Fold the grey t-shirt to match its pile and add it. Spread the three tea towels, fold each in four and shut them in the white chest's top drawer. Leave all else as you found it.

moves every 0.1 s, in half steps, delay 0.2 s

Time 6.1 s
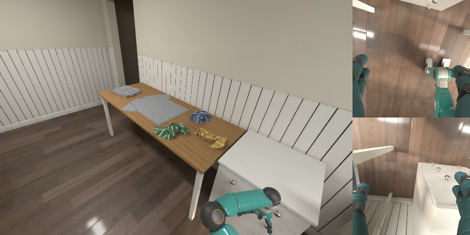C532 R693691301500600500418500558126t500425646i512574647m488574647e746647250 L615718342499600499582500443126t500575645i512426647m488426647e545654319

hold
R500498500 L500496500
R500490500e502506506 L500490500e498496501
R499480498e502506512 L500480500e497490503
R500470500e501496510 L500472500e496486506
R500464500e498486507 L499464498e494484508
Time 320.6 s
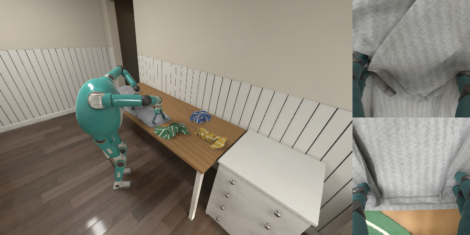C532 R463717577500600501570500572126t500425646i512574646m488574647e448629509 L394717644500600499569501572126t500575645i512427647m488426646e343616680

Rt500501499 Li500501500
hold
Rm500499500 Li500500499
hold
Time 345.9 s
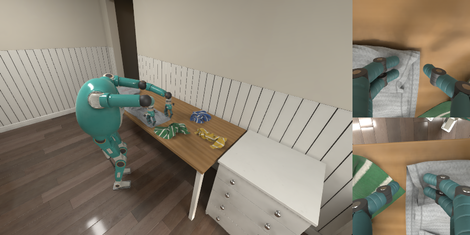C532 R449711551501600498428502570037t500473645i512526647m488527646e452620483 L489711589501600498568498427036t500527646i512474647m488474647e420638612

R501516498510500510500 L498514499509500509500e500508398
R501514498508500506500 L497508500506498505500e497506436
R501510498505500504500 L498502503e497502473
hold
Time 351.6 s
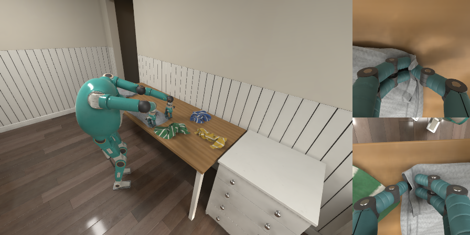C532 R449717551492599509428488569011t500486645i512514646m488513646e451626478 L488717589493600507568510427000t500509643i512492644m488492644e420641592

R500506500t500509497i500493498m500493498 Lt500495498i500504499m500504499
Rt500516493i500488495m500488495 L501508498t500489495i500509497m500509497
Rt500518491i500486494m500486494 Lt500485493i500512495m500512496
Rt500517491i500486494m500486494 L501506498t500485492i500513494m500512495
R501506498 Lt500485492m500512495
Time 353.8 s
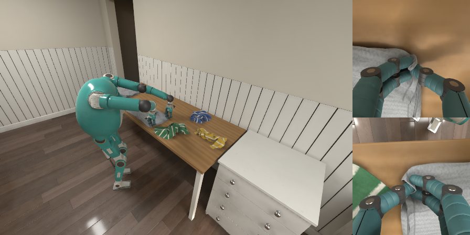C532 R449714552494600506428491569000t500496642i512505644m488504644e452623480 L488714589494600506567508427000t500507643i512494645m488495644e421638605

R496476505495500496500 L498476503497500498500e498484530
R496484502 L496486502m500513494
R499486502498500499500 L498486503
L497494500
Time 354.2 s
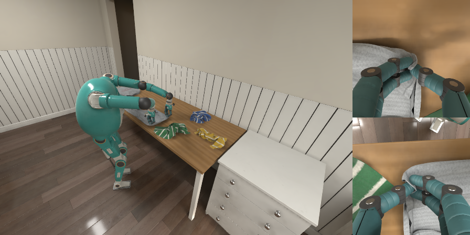C532 R448709553496600504429495570000t500496642i512505644m488504644e452620481 L487710590496600504568506427000t500507643i512494645m488495644e421635612

R500500500
hold
hold
hold
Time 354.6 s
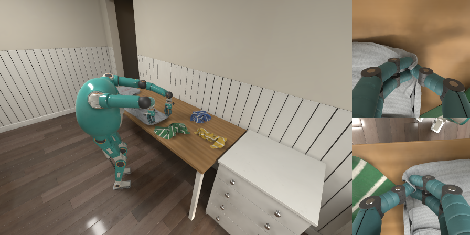C532 R448708553496600503428495570000t500496642i512505644m488504644e452619481 L487708590496600504568505427000t500507643i512494645m488495644e421634613

hold
hold
R498502499 L498504499
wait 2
L500500500
hold
R499498502t500519489i500484493m500485493 L499498502t500479487i500518490m500517491
R496492505498500499500t500521487i500483491m500483491 L496490505498498499500t500477485i500520489m500518490
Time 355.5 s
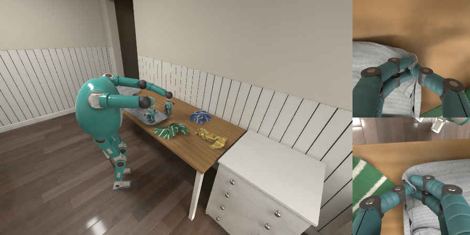C532 R448708553496600503428495570000t500496642i512505644m488504644e452619481 L487708590496600504568505427000t500507643i512494645m488495644e421634613

R492482507i500483491 L490480510497498498500t500476485m500519490
R487472511497500498500t500521487i500483491m500482491 L485472517497496498500
R486468512497500498500 L481466519498496496500m500518490
R484464515498500496500i500482491m500484491 L480462520498494496500
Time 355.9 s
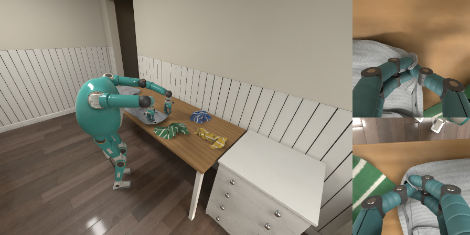C532 R446704554497600502428497570000t500499641i512504644m488502644e452617483 L485705592497600502569503428000t500506643i512495645m488496644e419631620

R481462516498500496500m500483490 L479460522497494498500
R479460519497500498500 L477460521497496498500
R480460520t500520486i500482490 L477460521
R479460522 L476460522
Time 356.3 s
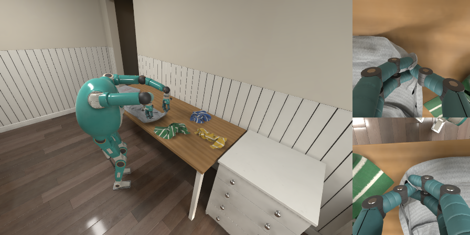C532 R442696557500600500428500570000t500499641i512503644m488502644e451612487 L481696596500600500572500430000t500506643i512495645m488496644e415626632

R476462522 L476460522
R476462522e493472522 L477462521
R475460524 L476462522
R475462524 L475462524
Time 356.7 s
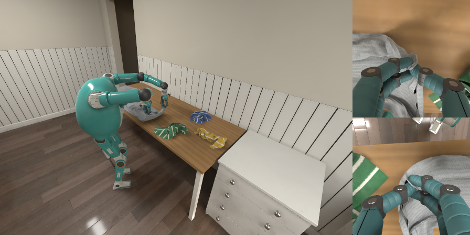C532 R438687562500600500428500570000t500499641i512503644m488502644e450607491 L476687601501600500572500430000t500506643i512495645m488496644e411621640

R474466526 L475466524
R474466528 L474468526
R473468527 L473468527
R473468527 L472468529
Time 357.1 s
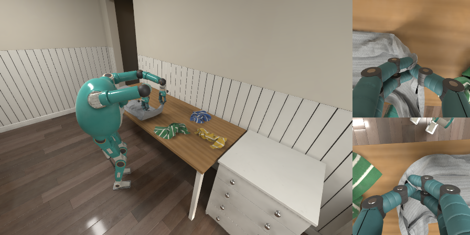C532 R432680568500600500428500570000t500499641i512503644m488502644e449602497 L470680607500600500572500430000t500506643i512495645m488496644e407616647

R473470527 L473470527
R476474527 L474474526
R476480522 L478478523
R483484517 L483484517
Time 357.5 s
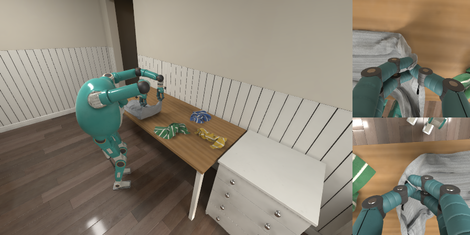C532 R426673573500600499428500570000t500499641i512503644m488502644e447599503 L464673613500600500572500430000t500506643i512495645m488496644e401612653

R488488513 L487490511
Rm500482490 L494496505
Rt500520487
hold
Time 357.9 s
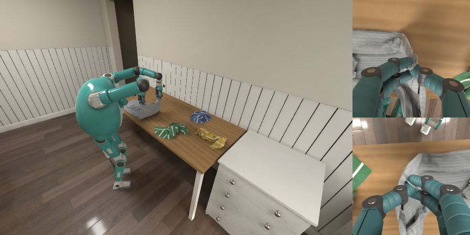C532 R423671576500600499428500570000t500500641i512503644m488503644e445598506 L461671615500600500572500430000t500506643i512495645m488496644e398611656

hold
Ri500482490
hold
L500498500
L502498501
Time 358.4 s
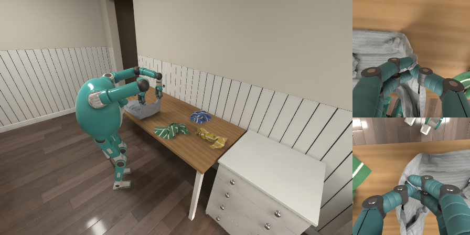C532 R423671576500600500428500570000t500500641i512503644m488503645e445598506 L461671615500600500572500430000t500506643i512495645m488496644e398611656

hold
hold
hold
hold
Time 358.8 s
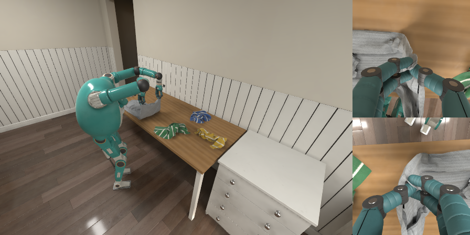C532 R423671576500600500428500570000t500500641i512503644m488502644e445598506 L461670615500600500572500430000t500506643i512495645m488496644e398611656

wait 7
B499501500
B497505500
B494510500
B491515500
B488519500
B485523501
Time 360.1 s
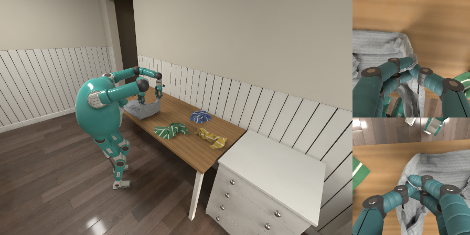C532 R422671577500600500428500570000t500500641i512503644m488502644e444598507 L460670617500600500572500430000t500506643i512495645m488496644e396611657

B483527501
B481530500
L498500503 B480532500
B478535501
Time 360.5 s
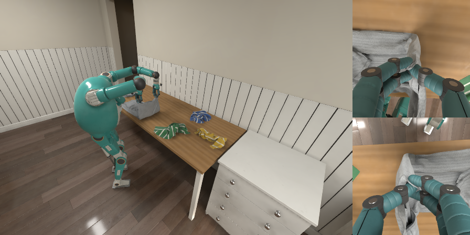C532 R412671587500600500428500570000t500500641i512503644m488502644e433598518 L450670626500600500572500431000t500506643i512495645m488496644e385611668

B477536501
B477537501
B477537500
B477537500
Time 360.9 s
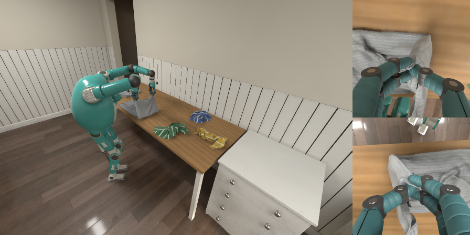C532 R399671600500600500428500570000t500500641i512503644m488502644e419598531 L437670639500600500572500431000t500506643i512495645m488496644e371611681

B477536501
B478534501
B480532501
B482529500
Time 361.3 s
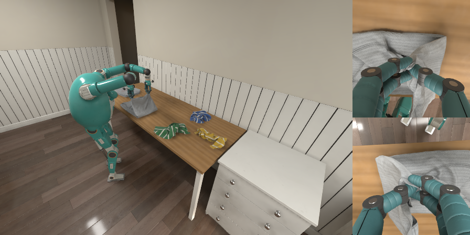C532 R385671613500600499428500569000t500500641i512503644m488502644e406598544 L423670652500600500572500431000t500506643i512495645m488496644e358611694

B484526500
B486522500
B489518501
B492513500
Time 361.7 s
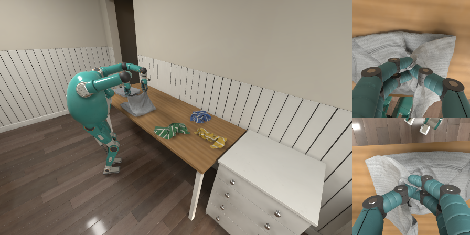C532 R375671622500600499428500569000t500500641i512503644m488502644e398598551 L413670662500600500572500431000t500506643i512495645m488496644e350611701

B494509500
hold
hold
hold
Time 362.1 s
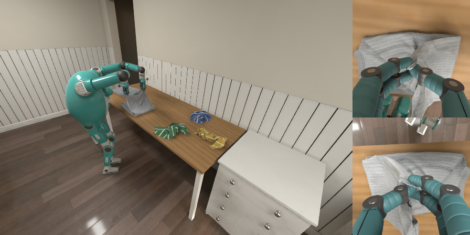C532 R370671627500600499428500569000t500500641i512503644m488502644e392598557 L407670667500600500572500431000t500506643i512495645m488496644e344611707

hold
hold
hold
hold
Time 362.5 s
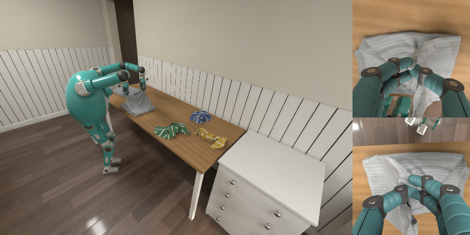C532 R370671627500600500428500569000t500500641i512503644m488502644e393598557 L408670666500600500572500431000t500506643i512495645m488496644e344611707

hold
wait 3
R501500498 L501500498
R502500497 L502500497 B499502500
R506500495 L506500495 B498503500
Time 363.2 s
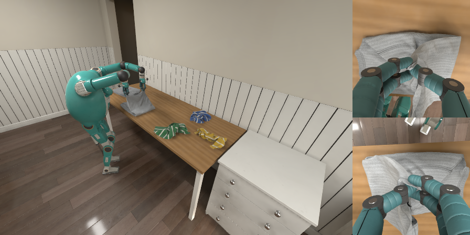C532 R370671627500600500428500569000t500500641i512503644m488502644e392598557 L408670667500600500572500431000t500506643i512495645m488496644e344611707

R506500495 L506500495 B497504500
R506500492 L508500493 B497505500
R508500489 L510500490 B497506500
R513500490 L511500488 B496507500
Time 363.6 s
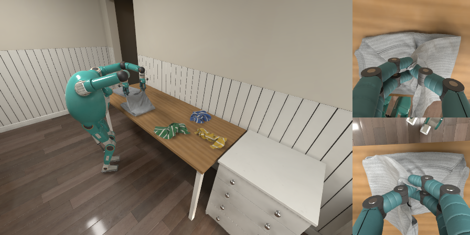C532 R370671627500600500428500569000t500500641i512503644m488502644e392598556 L408670667500600500572500431000t500506643i512495645m488496644e344611706

R514500488 L514500488 B495509500
R514500485 L515498486 B494510500
R514500485 L514498485 B494510500
R517500483 L516500482 B494511500
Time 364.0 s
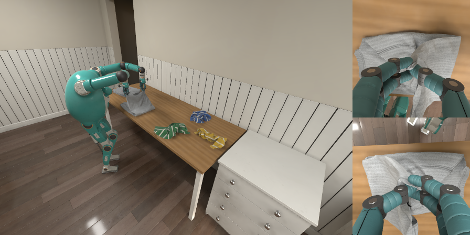C532 R370671627500600500428500569000t500500641i512503644m488502644e390598556 L408670667500600500572500431000t500506643i512495645m488496644e344611707

R520500480 L520500480 B493511500
R521500481 L521500481 B493512500
R520498480 L519500481 B493513500
R520498480 L520500480 B492514500
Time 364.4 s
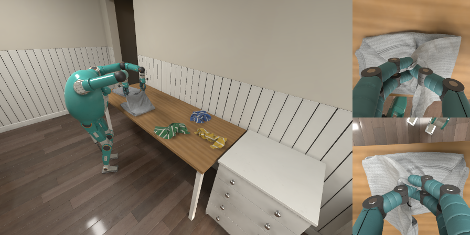C532 R370671627500600500428500569000t500500641i512503644m488502644e387599555 L408670667500600500572500431000t500506643i512495645m488496644e344612706

R521500481 L523502479 B492514500
R521500478 L521500478 B492514500
R522500477 L522498477 B492514500
R522500477 L524500478 B491514500
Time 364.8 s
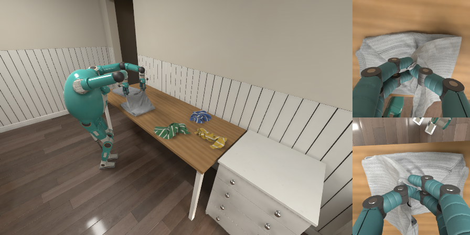C532 R370671628500600500428500569000t500500641i512503644m488502644e384599555 L407671667500600500572500431000t500506643i512495645m488496644e343612706

R522500477e501496476 L524500478 B491515500
R522500477e499496477 L522500477 B491515500
R523500479e499498477 L522500477 B492514500
R524500478 L524498478 B492514500
